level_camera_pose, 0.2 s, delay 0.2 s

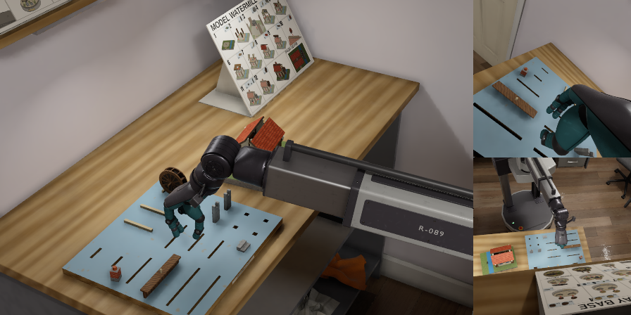R -124 1006 1209, 11 99 -6, -87 13 48, 30, tips 15 25 122, 24 70 123, 6 70 123, -9 31 78, -18 32 70. Base. Camera 1954, -1 56 83, 100 2 0
R469752552511599494413513548030t500500500i500500500m500500500r500500500l500500500 B500500500

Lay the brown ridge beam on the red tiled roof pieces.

R456757538501600500413501550030i500501500r500500499l500500501
